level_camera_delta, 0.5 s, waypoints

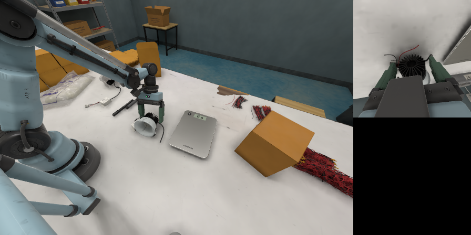R -118 423 357, -4 88 -46, 96 -9 -27, 88. Camera 463, 0 76 65, 100 0 0

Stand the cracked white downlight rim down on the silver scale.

R500501500500500500463
